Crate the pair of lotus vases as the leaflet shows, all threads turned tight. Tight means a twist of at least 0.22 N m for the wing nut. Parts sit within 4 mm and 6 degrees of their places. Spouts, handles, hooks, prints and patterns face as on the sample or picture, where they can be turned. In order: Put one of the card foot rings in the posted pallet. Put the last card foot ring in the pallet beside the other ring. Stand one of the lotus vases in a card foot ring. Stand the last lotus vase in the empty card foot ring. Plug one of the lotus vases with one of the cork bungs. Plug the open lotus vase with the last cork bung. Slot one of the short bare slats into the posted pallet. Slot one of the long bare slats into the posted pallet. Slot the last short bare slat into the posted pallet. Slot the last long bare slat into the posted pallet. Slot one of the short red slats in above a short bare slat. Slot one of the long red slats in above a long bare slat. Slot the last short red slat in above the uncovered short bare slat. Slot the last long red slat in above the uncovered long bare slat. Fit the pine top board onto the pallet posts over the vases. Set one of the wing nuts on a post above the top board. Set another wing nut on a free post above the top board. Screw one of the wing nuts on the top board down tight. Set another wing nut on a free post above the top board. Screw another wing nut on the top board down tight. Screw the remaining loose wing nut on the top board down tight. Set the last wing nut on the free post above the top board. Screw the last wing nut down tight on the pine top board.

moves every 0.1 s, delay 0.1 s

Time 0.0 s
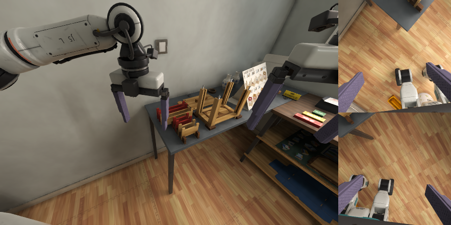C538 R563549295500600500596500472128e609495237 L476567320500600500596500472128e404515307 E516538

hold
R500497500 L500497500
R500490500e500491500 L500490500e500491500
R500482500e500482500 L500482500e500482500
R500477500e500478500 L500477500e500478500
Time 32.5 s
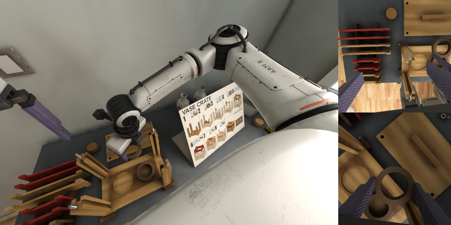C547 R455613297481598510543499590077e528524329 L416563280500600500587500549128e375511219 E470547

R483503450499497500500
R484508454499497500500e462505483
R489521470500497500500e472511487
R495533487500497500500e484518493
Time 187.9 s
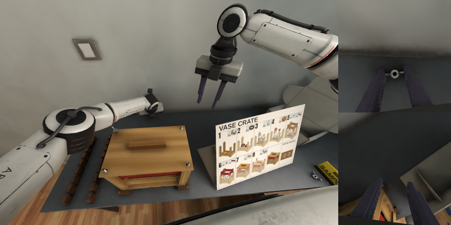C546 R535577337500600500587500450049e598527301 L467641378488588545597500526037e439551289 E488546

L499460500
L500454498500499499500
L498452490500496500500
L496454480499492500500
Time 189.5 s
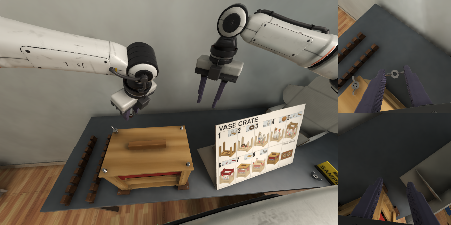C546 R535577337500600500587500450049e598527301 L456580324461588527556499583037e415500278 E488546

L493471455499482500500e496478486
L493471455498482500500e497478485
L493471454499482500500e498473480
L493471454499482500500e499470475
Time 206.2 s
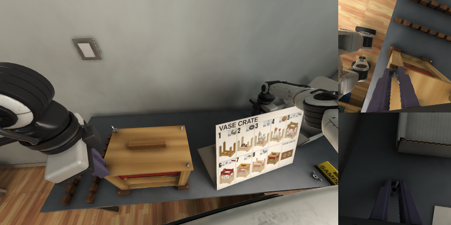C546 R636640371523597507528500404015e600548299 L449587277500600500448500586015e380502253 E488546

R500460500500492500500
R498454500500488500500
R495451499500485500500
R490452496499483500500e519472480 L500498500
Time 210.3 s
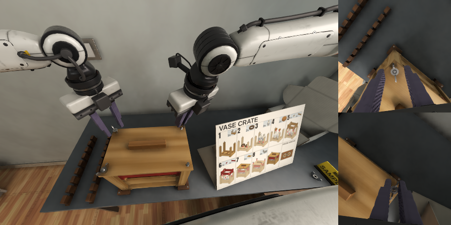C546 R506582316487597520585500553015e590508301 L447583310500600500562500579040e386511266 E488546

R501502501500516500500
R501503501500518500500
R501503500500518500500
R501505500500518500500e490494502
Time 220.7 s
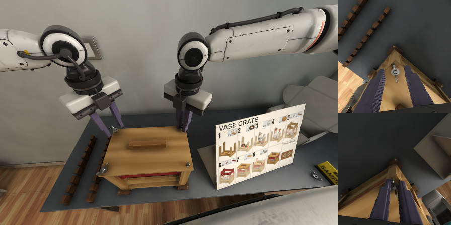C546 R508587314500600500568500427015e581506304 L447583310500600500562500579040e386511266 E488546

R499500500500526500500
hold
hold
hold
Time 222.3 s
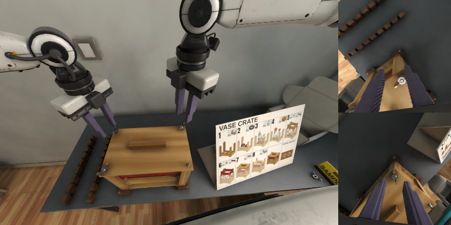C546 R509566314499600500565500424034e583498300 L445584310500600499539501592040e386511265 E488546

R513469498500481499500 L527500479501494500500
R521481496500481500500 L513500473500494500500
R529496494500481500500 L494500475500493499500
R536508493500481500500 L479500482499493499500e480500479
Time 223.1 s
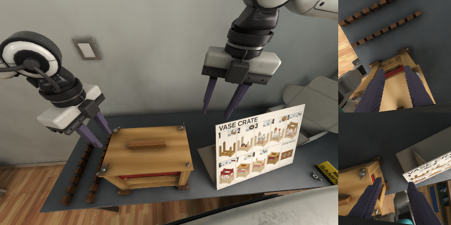C546 R536565309500600500596500473053e608509289 L439584303501600500520500598040e380510258 E488546

R545520493500481500500 L514500523500494501500
R545520492500481500500 L528500515501493501500
R546520492500481499500 L535500500501493501500
R546520492500481499500 L533500487501494500500
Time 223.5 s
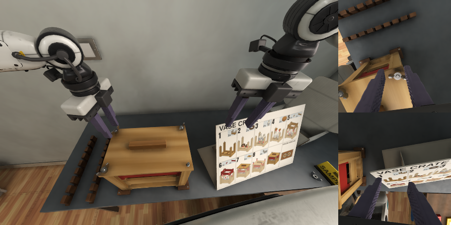C546 R556574305499600500600501502053e623522273 L449584309499600500510500599040e388509266 E488546

R545520492500481499500 L519500478500494499500
R544520492500480499500 L502500474500494499500
R544519492500480499500 L484500478500494500500
R545519491500481499500 L471500487500494500500e478501477
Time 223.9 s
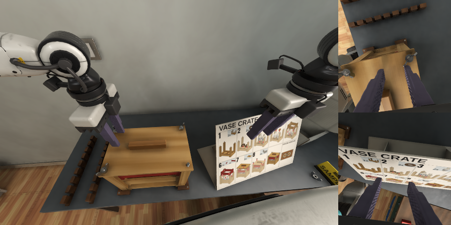C546 R576583302499600500595501531053e631535254 L451584300500600501501499600040e386507263 E488546

R545520492500481499500 L467501502499493500500e481503480
R545520492500480499500 L472501513499493500500e490504490
R545520493500480499500 L489500523500494500500
R545520493500480499500e499505462 L506500526500494501500
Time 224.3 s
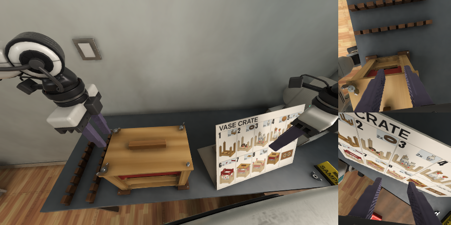C546 R596591298499600500582501558053e633544235 L441584304501600500491500600039e381509259 E488546

R545520493500480499500 L522500522500493501500
R546520493500481499500 L533500511500493500500
R546520492501481499500 L534500497501494500500
R545520492501480499500 L526501485501494500500
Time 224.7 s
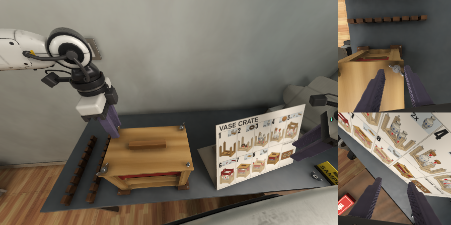C546 R616600294499600500562500579053e631545221 L452584309499600499481501598040e391507268 E488546

R544519492500480499500e496504484 L509500476501494499500
R544519492500480500500e496506487 L492500474500494499500
R545520492501480500500 L477500480499493500500
R545520492501481499500 L468500491499493500500
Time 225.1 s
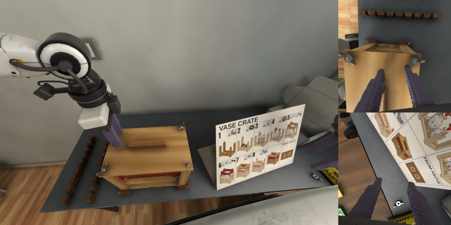C546 R636610290499600500536500593053e629546216 L451584300500600500472500596040e386506263 E488546

R544519493500481499500 L470501506499494500500e485502484
R544520493500480499500 L481501519500494500500e497500496
R541524494500480499500 L499500526500493501500
R535527495500481499500 L515500527500493501500
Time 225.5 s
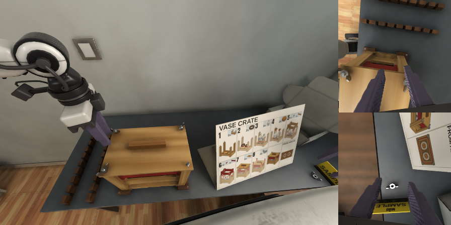C546 R655619287499600500507501600053e630546217 L443584305500600500462500593040e384507261 E488546

R522531497501482499500e501504506 L527500518500494500500
R509535500501484499500e500507505 L531500507501494500500
R502531501501489499500 L520500500
R500523501500494499500 L508500499
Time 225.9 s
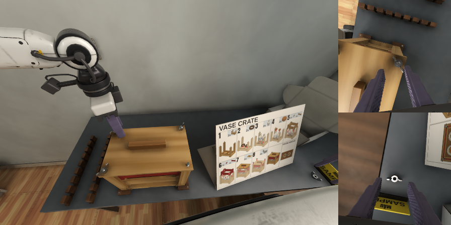C546 R661633286500600500484500599053e630547220 L453584310499600500455500589040e392505268 E488546

R499512500 L501500500
hold
hold
hold
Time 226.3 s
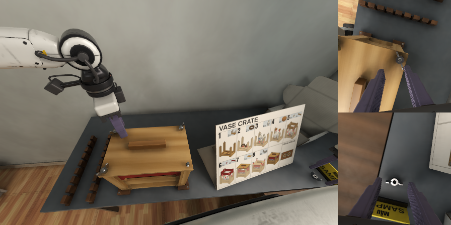C546 R661636286500600500482500598053e630548221 L454584310500600500455500589040e392505268 E488546

R500507500 L488502501
R501514500 L477504501
R500516500 L481506501
R500514500 L492506500
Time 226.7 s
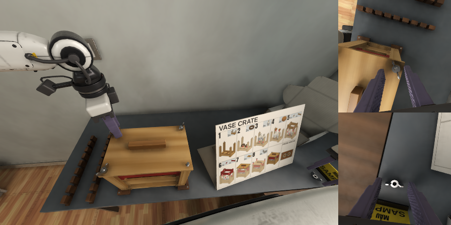C546 R661641286500600500482500598053e631548222 L447586310500600500455500589040e388507266 E488546

R501508500 L499504500
hold
R500500500
R499500500500500500460 L500500500500500500460
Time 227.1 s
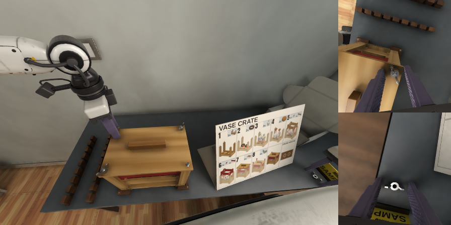C546 R661643286500600500482500598053e631548223 L447587310500600500455500589040e388508266 E488546

R500500500500500500460 L500500500
R500500500500500500460
hold
hold
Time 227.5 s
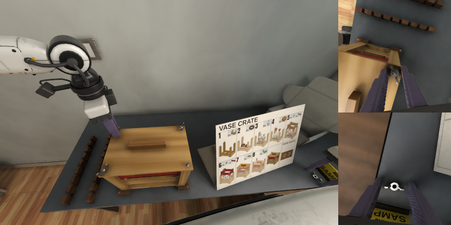C546 R661643286500600500482500598038e631548223 L447587310500600500455500589016e388508266 E488546

R500500500500500500462
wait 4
L500500500500503500500
L500500500500520500500
L500500500500537500500
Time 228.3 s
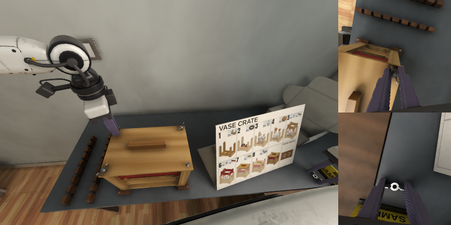C546 R661643286500600500482500598038e631548223 L447587310500600500460500592015e388508266 E488546

L500500500500545500500e498506501
L500500500500547500500
L500500500500547500500
L500500500500547500500
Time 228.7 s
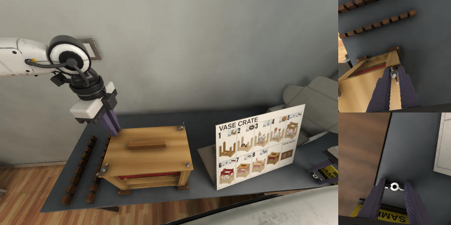C546 R661643286500600500482500598038e631548223 L447587310500600500527500596015e387512266 E488546

L500500500500547500500e499505501
L500500500500545500500
L500500500500539500500
L500500500500531500500
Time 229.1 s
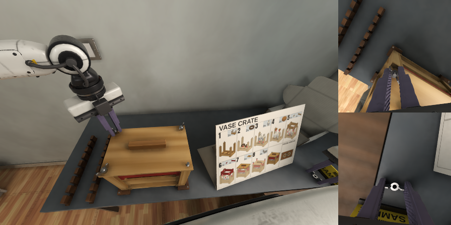C546 R661643286500600500482500598038e631548223 L447587310500600500581500558015e386514267 E488546

L500500500500518500500
hold
hold
R500486500 L500500500500502500519
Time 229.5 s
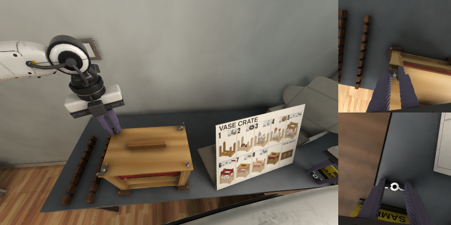C546 R661643286500600500482500598038e631548223 L447587310500600500592500540015e386515267 E488546

R498472500e498497489
R488465502500498501500e498498489
R476464506500497501500e498496489
R465466508500497500500e499494492
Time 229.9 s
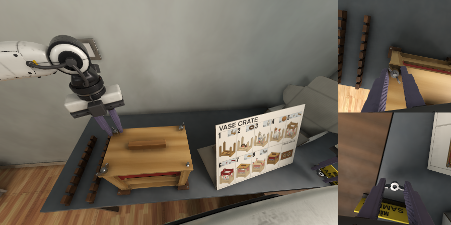C546 R658631287500600501481499598038e630547218 L447587310500600500592500539034e386515267 E488546

R458469509499497500500e499497494 L500498500
R456470510499497501500 L500487500
R456471511500497501500 L499476499e501486495
R455471510500497501500 L491471496
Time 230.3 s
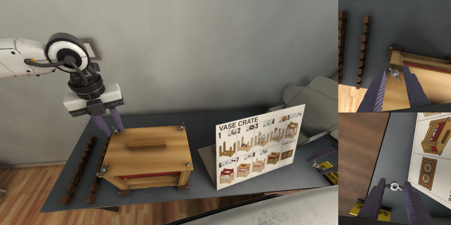C546 R640617291501600500476500597038e630545216 L447583310500600500592500539034e386512266 E488546

R455471510500497501500 L482472492
R455470511499497501500e504499517 L468485486
R455470511499497501500 L458500481
R456471511500497501500 L458507480
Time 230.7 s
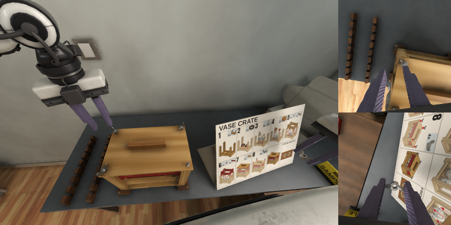C546 R620604296501600500472500596038e631544223 L436575306500600500592499539034e377512255 E488546

R456471510500497501500 L463506483
R456471510500497501500 L472504487
R456471511500497500500 L480503491
R456470511499497500500 L489502495
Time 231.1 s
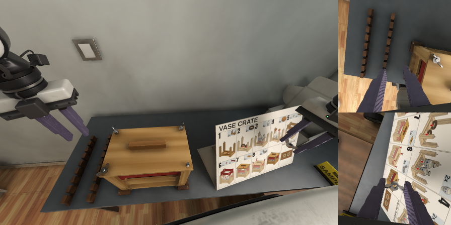C546 R601591300501600501467500595038e633540237 L422577299501600500592499539034e369516244 E488546

R456470511499497501500
R456471511500497501500
R456471510500497501500
R456471510500497501500
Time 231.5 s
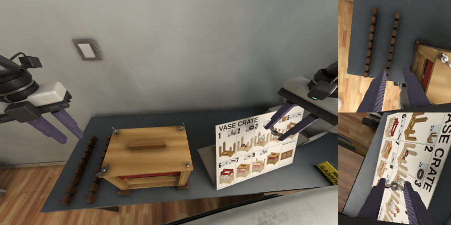C546 R581578305501600500463500593038e631533257 L420577298500600500592500539034e369516243 E488546

R456471509500497501500
R454473505500496500500e479476542
R452476500500496500500e476473538
R451480494500497501500
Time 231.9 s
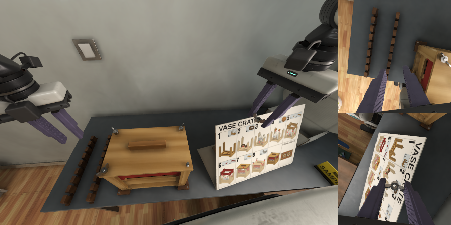C546 R561565308501600500458500591038e621522277 L420577298500600500592500539034e369516243 E488546

R451484487500497501500
R452490480500497501500
R453494475500497501500
R455498471499497501500e469478521 L500500500
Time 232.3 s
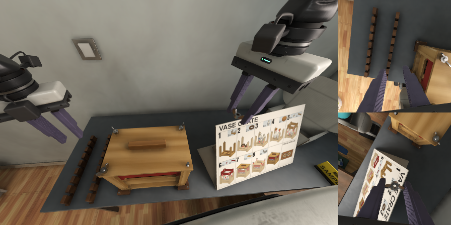C546 R540559301501600501454500589038e608512290 L420577298500600500592500539034e369516244 E488546

R456500469499497501500e466477519
R456501468499496501500e462478518
R457503469500496501500e459480516
R463517473500497501500e463489515
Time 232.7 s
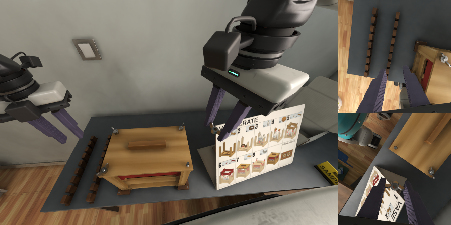C546 R520559288501600500449500586038e591502298 L420577298500600500592500539034e369516244 E488546

R472532480499497501500e470500515
R485540490499496501500
R495542497
R500535500500498501500
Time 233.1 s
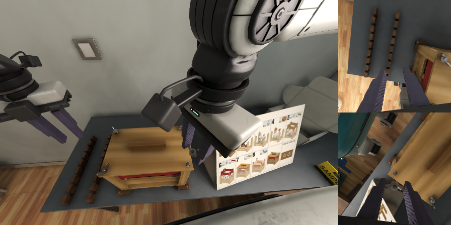C546 R510573281501600500445501584038e581505304 L420577298500600500592500539034e369516244 E488546

R501524500
R500512500
hold
hold
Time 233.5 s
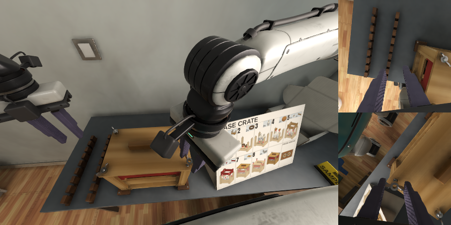C546 R510582281500600500444500583038e580509306 L420577298500600500592500539034e369516244 E488546

hold
R500501501
R499503501
R499504500500503500500
R500503500500507500500
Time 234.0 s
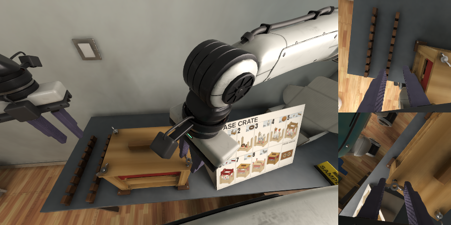C546 R510583281500600500446500584038e580509306 L420577298500600500592500539034e369516244 E488546

R500503500500512500500
R500503500500516500500e501495498
R500503500500518500500
R500503500500518500500
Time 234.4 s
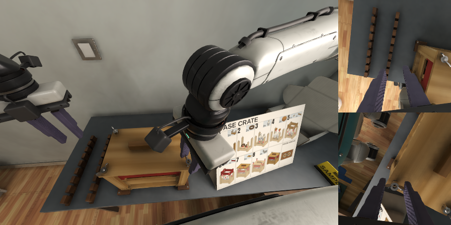C546 R510584281500600500466500594038e580507305 L420577298500600500592500539034e369516244 E488546

R500504500500518500500
R500504500500517501500
R500504500500516500500
R500503500500517500500
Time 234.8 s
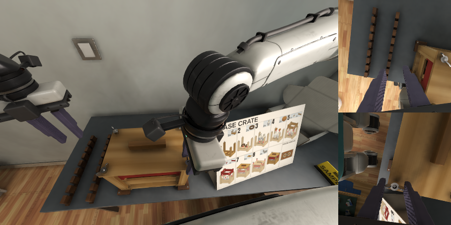C546 R510586281500600500492500600038e580507305 L420577298500600500592500539034e369516244 E488546

R500502500500531500500e499492497
R500501500500546500500
R500501500500553500500
R500501500500550500500e499487494
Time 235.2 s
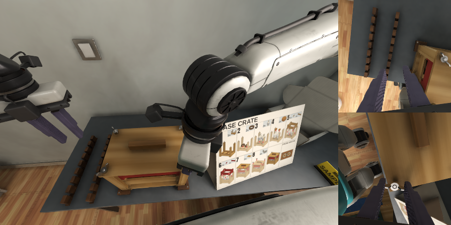C546 R510586281500600500551500586038e580504304 L420577298500600500592500539034e369516244 E488546

R500501500500531500500
R500501500500511500500
hold
hold
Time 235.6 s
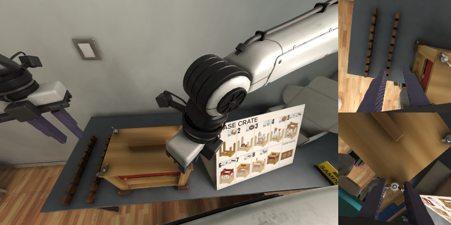C546 R510586281500600500573500568038e580501303 L420577298500600500592500539034e369516244 E488546

R500501500500500500511
hold
hold
hold
R500500500500496500500
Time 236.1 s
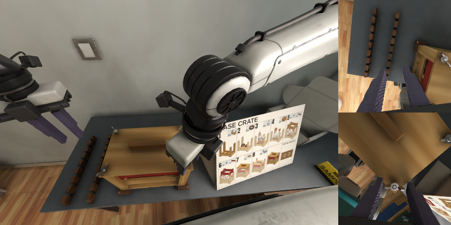C546 R510586281500600500573500568049e580501303 L420577298500600500592500539034e369516244 E488546

R500500500500478500500
R500500500500458500500
R500500500500450500500
R500500500500449500500e500509504
